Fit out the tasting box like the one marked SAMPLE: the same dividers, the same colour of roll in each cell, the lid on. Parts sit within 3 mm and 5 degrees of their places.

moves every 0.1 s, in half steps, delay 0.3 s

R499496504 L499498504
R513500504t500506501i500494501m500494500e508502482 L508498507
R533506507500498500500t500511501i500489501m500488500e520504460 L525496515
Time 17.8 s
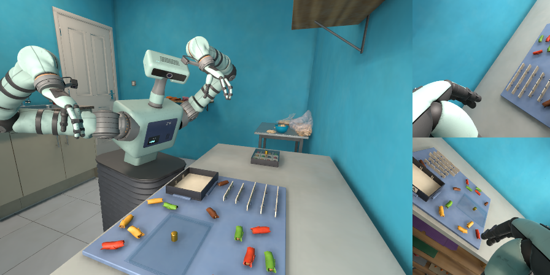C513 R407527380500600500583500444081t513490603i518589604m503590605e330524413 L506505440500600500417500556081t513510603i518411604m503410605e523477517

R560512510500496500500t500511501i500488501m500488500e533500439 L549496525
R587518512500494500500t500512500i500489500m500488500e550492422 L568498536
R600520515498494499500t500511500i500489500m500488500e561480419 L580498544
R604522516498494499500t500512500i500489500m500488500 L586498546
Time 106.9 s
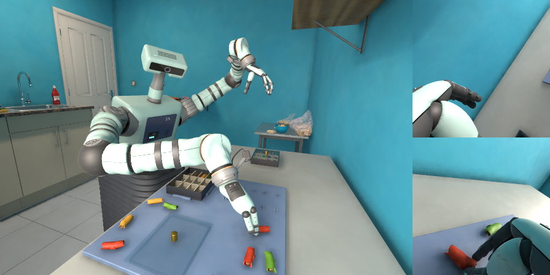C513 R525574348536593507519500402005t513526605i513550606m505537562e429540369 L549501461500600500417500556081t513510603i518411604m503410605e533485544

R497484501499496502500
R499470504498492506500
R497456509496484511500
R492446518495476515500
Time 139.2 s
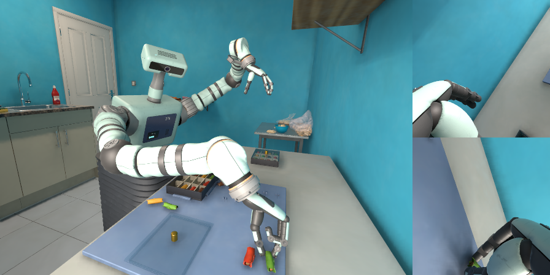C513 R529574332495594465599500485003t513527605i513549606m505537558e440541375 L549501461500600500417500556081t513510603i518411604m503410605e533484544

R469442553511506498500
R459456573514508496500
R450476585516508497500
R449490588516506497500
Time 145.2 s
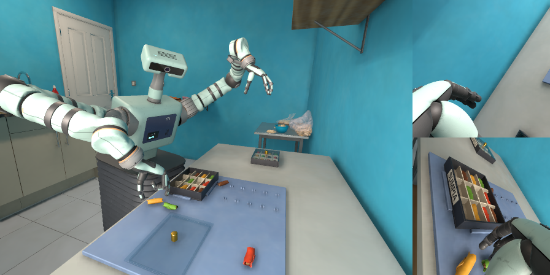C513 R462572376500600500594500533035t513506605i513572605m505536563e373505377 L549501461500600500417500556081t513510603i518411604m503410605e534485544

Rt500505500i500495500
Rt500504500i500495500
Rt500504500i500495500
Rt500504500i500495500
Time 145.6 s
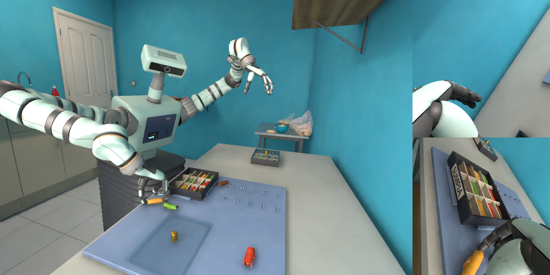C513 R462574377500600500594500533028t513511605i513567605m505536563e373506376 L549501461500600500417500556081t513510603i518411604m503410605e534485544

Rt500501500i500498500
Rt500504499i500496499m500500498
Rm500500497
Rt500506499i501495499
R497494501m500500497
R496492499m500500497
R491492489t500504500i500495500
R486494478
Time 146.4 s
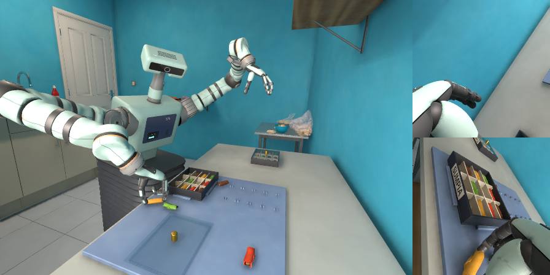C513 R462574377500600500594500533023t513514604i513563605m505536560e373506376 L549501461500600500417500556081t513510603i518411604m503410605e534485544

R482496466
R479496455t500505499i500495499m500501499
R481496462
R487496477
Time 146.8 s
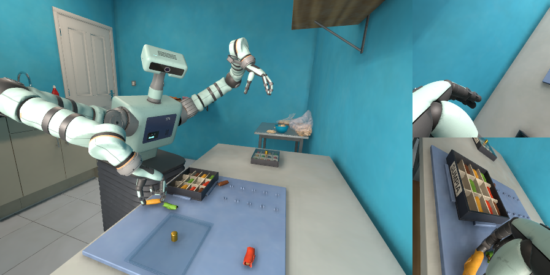C513 R461574373500600500594500533022t513515604i513562605m505536557e372504377 L549501461500600500417500556081t513510603i518411604m503410605e534485544

R491496490
hold
hold
hold
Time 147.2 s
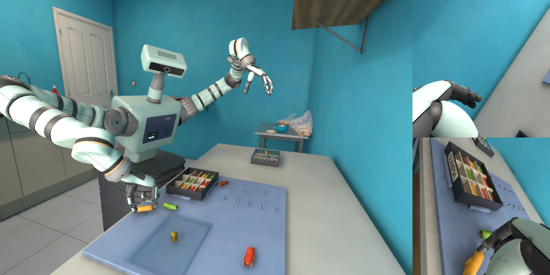C513 R458574365500600500594500533021t513515604i512561605m505537556e372503378 L549501461500600500417500556081t513510603i518411604m503410605e534485544

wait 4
R497498503
R497500503t500503500
Rt500501500i500499500
R497498503t500499500i500501500
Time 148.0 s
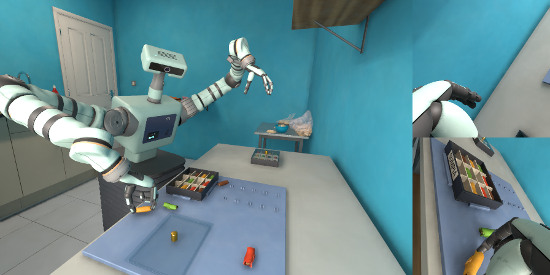C513 R458574365500600500594500533021t513516604i512561605m505537556e372503378 L549501461500600500417500556081t513510603i518411604m503410605e534485544

R497498503t500499500i500502500
Rt500498500i500502500
Rt500497500i500503500
Rt500494500i500506500m500500501
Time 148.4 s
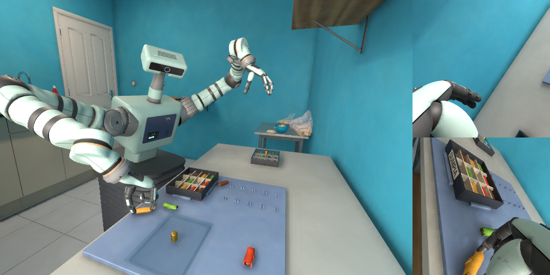C513 R457574365500600500594500533023t513515604i512563605m505537556e372503378 L549501461500600500417500556081t513510603i518411604m503410605e534485544

Rt500494500i500507500m500499503
R497494503m500499504
R497484503m500500504
R497472503m500500503
R497458503t500498500i500502500
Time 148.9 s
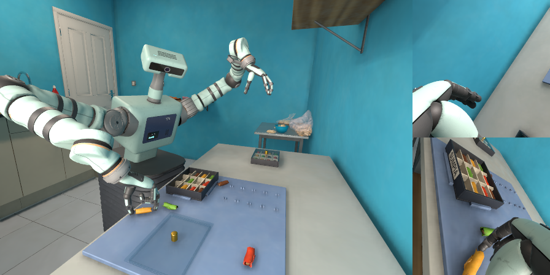C513 R457574365500600500594500533032t512509604i512570605m505536559e372503378 L549501461500600500417500556081t513510603i518411604m503410605e534485544

R499452504
R497468503m500500501
hold
hold
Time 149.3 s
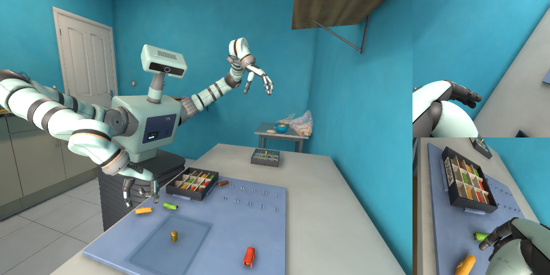C513 R458567366500600500594500533035t512507604i512572605m505536562e372498380 L549501461500600500417500556081t513510603i518411604m503410605e534485544

hold
R497518501
R497538501
R497536501
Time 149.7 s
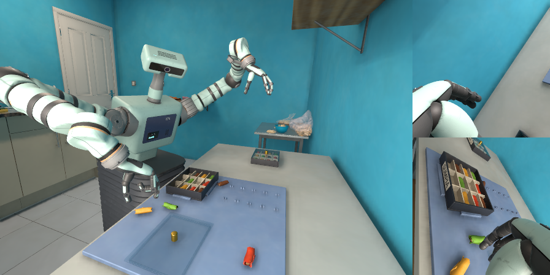C513 R457566365500600500594500533035t512506604i512572605m505536562e372498381 L549501461500600500417500556081t513510603i518411604m503410605e534485544

R497524501t500504500i500496500
R497512503t500506500i500494500
R497502503
Rt500505500i500495500
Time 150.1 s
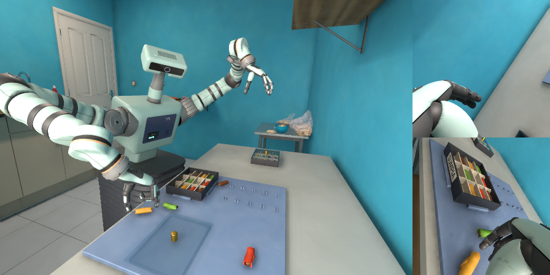C513 R457574365500600500594500533035t512507604i512572605m505536562e372502378 L549501461500600500417500556081t513510603i518411604m503410605e534485544

Rt500504500i500495500
Rt500504500i500495500
Rt500499500i501500500
Rt501503500i501497500m500500499
Rt501504500i501496500m500500497
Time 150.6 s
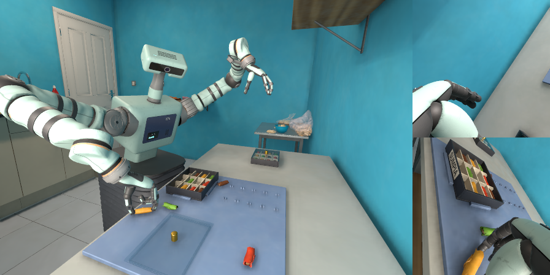C513 R457574365500600500594500533025t512513604i512564605m505536562e372503378 L549501461500600500417500556081t513510603i518411604m503410605e534485544

Rt500505500
Rt500505500i500495500m500500497
Rm500500497
R497494503t500505499i500495499
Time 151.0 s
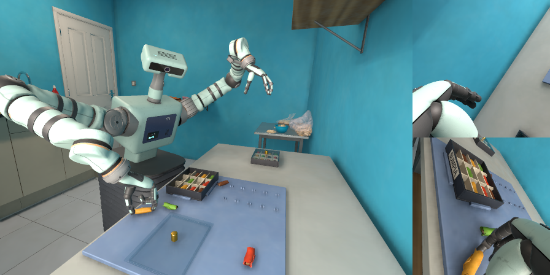C513 R457574365500600500594500533024t513514604i513563605m505537560e372503378 L549501461500600500417500556081t513510603i518411604m503410605e534485544

R499492504i500495499
Rt500506499i500495499m500500499
hold
R497496503
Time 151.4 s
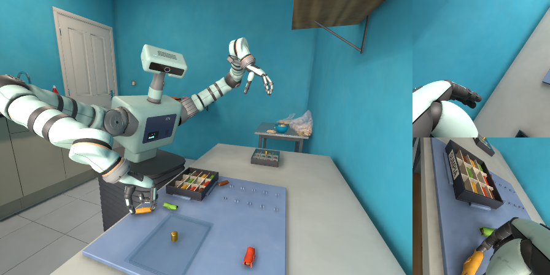C513 R457574365500600500594500533022t513515604i513562605m505537557e372503378 L549501461500600500417500556081t513510603i518411604m503410605e534485544

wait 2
R497498503
R499500504501500498500t500503500i501496500
R499500504t500501500i500499500
R497500501t500499500i500501500
Rt500499500i500502500
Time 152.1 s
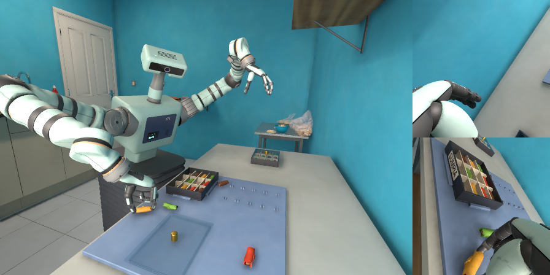C513 R458574365500600500594500533021t513516604i512562605m505537557e372503378 L549501461500600500417500556081t513510603i518411604m503410605e534485544

Rt500498500i500502500
R497496503t500497500i500503500
Rt500493500i500507500m500500501
Rt500492500i500508500m500500503
R497494503t500495500i500505500m500500504
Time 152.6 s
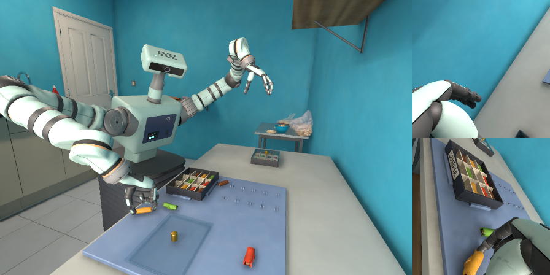C513 R458575365500600500594499533024t513514604i512564605m505537557e372503378 L549501461500600500417500556081t513510603i518411604m503410605e534485544

R497484503m500500504
R497472501t500499500i500501500
R497458501t500499500m500500502
R499452504
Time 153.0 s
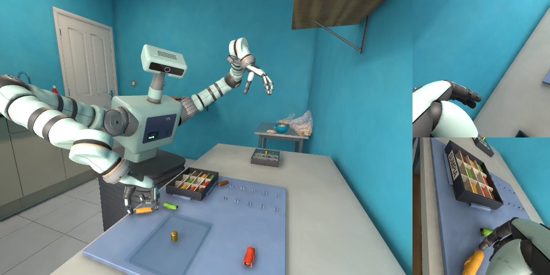C513 R458573366501600500594499533034t512508604i512571605m505536560e372502378 L549501461500600500417500556081t513510603i518411604m503410605e534485544

R497468503
hold
hold
hold
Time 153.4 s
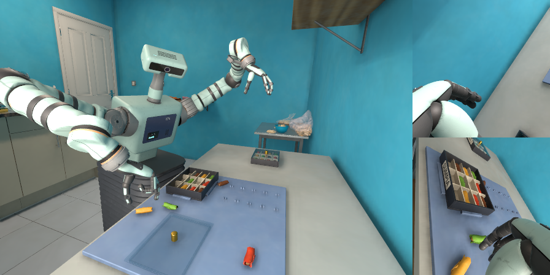C513 R458566366501600500594499533035t512507604i512572605m505536562e372498381 L549501461500600500417500556081t513510603i518411604m503410605e534485544

R497518503
R499538504
R499536504
R497524503t500503500i500497500
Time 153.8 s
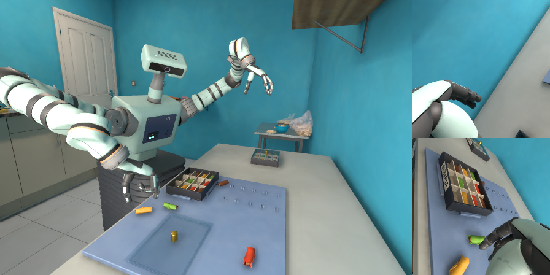C513 R457568365500600500594500533035t512507604i512572605m505536562e372499380 L549501461500600500417500556081t513510603i518411604m503410605e534485544

R497512503t500505500i500495500
Rt500505500
Rt500505500i500495500
Rt500504500i500495500
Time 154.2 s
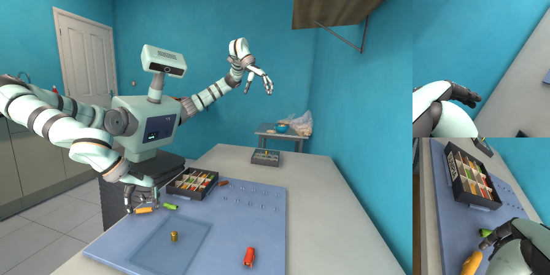C513 R458574365501600500594499533032t512509604i512569605m505536562e372503378 L549501461500600500417500556081t513510603i518411604m503410605e534485544

Rt500504500i500495500
Rt500504500i500495500
Rt500502500i501497500
Rt500504499i501496499m500500498
Rt500506499i501494499m500500497
hold
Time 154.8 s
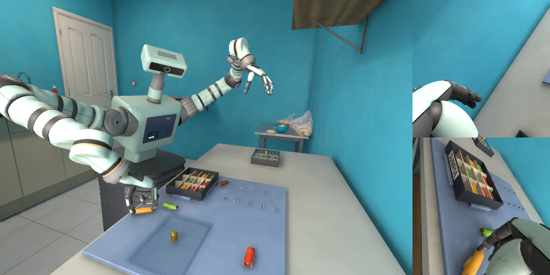C513 R458574366501600500594499533024t513513604i512564605m505536562e372503378 L549501461500600500417500556081t513510603i518411604m503410605e534485544

Rm500500497
R497494501t501505500
R497492501m500500498
R497492503
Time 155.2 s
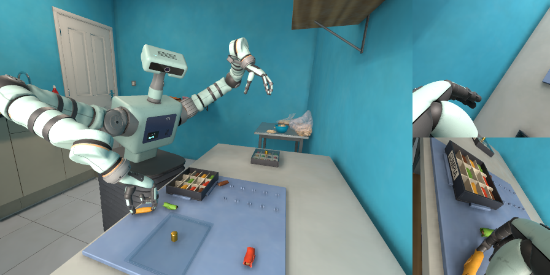C513 R458574366501600500594499533023t512514604i513562605m505536559e372503378 L549501461500600500417500556081t513510603i518411604m503410605e534485544

hold
hold
hold
R497498501
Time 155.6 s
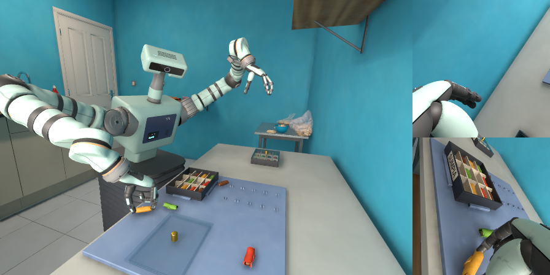C513 R458574366501600500594499533021t513515604i513562605m505536557e372502378 L549501461500600500417500556081t513510603i518411604m503410605e534485544

R497500501m500500499
R499500504t500501500i500499500m500500499
R499500504t500499500i500501500m500500501
Rt500498500i500502500m500500501
Rt500498500i500502500
Rt500497500i500503500
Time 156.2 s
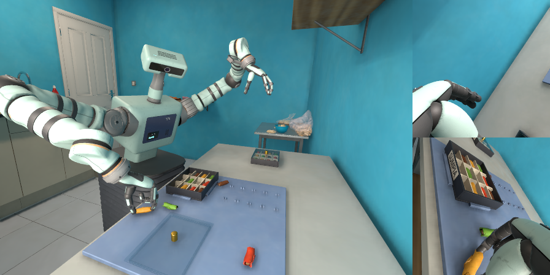C513 R458574365501600500594499533022t513515604i513562605m505537557e372503378 L549501461500600500417500556081t513510603i518411604m503410605e534485544

Rt500493500i500506500
Rt500492500i500507500m500500502
R497494503t500492500i500505500m500500504
R497484503
R497472503t500499500i500502500
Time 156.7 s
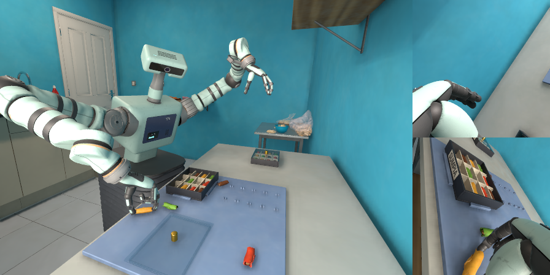C513 R458575365500600500594499533031t513509605i513568605m505536558e372503378 L549501461500600500417500556081t513510603i518411604m503410605e534485544

R497458501i500502500m500500501
R497452501m500500501
R497468503499500502500
hold
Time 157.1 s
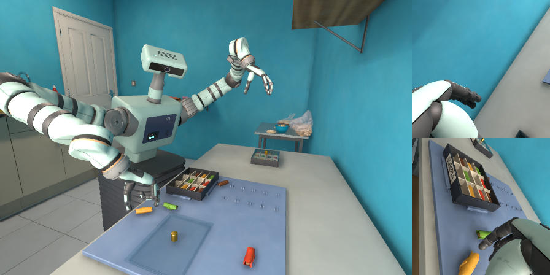C513 R458569365501600500594499533036t513505604i513572605m505536562e372500379 L549501461500600500417500556081t513510603i518411604m503410605e534485544

hold
hold
hold
hold
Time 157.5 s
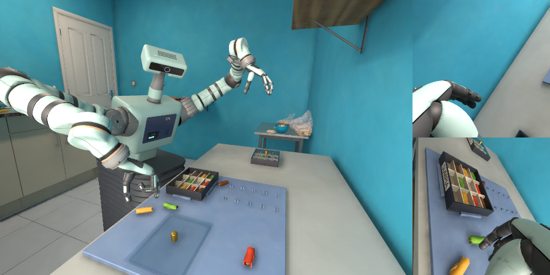C513 R458566365500600500594500533036t513506604i513572605m505536562e372498380 L549501461500600500417500556081t513510603i518411604m503410605e534485544

R497516503
R497536501
R499536502
R499526502t500503500i500497500
R497512503t500505500i500494500
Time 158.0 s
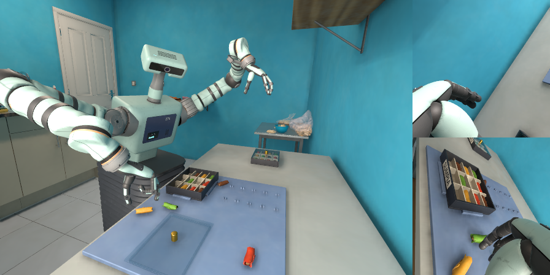C513 R458570365500600500594500533036t513506604i513572605m505536562e372501379 L549501461500600500417500556081t513510603i518411604m503410605e534485544

R497502503
Rt500504500i500495500
R497496503t500504500i500495500
Rt500504500i500495500
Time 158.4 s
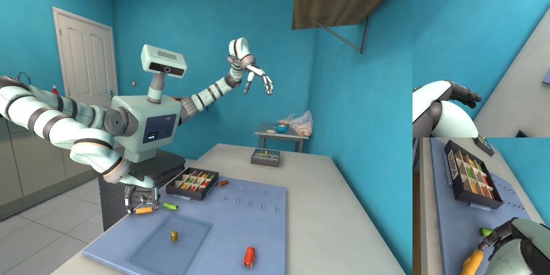C513 R458574365500600500594500533030t513509605i513568605m505536562e372504378 L549501461500600500417500556081t513510603i518411604m503410605e534485544

Rt500504500i500495500
Rt500501500i500499500
Rt500504499i501496499m500500498
Rm500500497
Rt500505499i500495499
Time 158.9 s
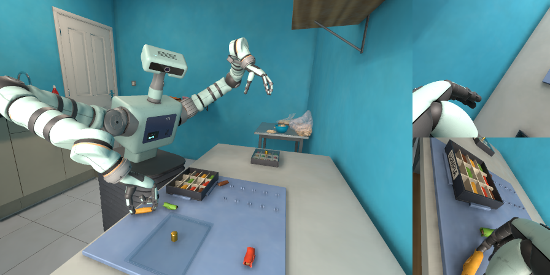C513 R458574365500600500594500533025t513512605i513563605m505536562e372503378 L549501461500600500417500556081t513510603i518411604m503410605e534485544

R497494503t500505500m500500497
Ri500496500
R497492503m500500498
Ri501495500
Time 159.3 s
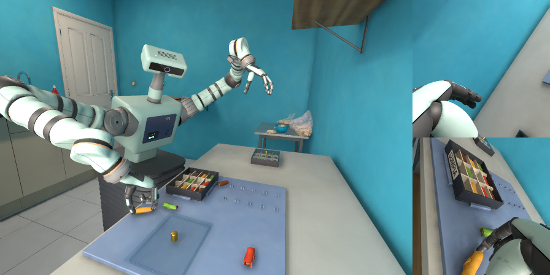C513 R458574365500600500594500533023t513513604i513562605m505536559e372503378 L549501461500600500417500556081t513510603i518411604m503410605e534485544

hold
hold
Rt500505499i500495499m500500499
hold
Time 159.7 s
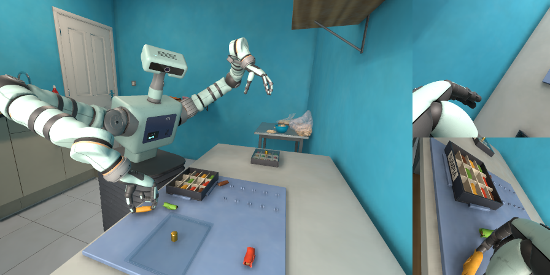C513 R458574366500600500594500533022t513514604i513561605m505536557e372503378 L549501461500600500417500556081t513510603i518411604m503410605e534485544

hold
R497498501
R497500501t500504500i500497500
R497500503t500501500i500499500
R497500503t500499500i500501500
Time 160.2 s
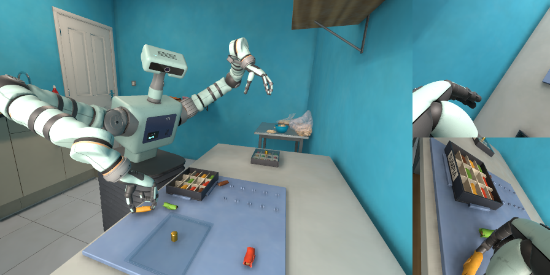C513 R458574365500600500594500533021t513515604i513560605m505536556e372503378 L549501461500600500417500556081t513510603i518411604m503410605e534485544

Rt500498500i500501500
Rt500497500i500502500
Rt500497500i500503500
Rt500494500i500508500m500500501
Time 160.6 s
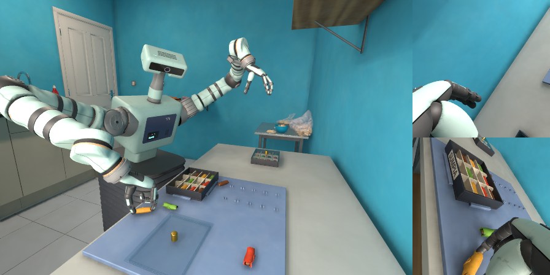C513 R458574365500600500594500533022t513514604i512561605m505536556e372503378 L549501461500600500417500556081t513510603i518411604m503410605e534485544

Ri500510500m500500503
R497494503t500497500i501510500m500500504
R497484503m500500504
R497472503t500499500i500502500m500500503
R497458503i500499500
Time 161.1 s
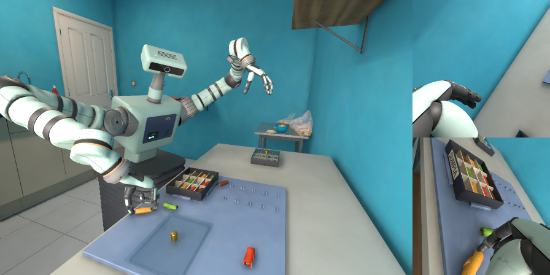C513 R458574365500600500594500533033t513508604i512570605m505536558e372503378 L549501461500600500417500556081t513510603i518411604m503410605e534485544

R497452503t500499500
R497468501m500500501
hold
hold
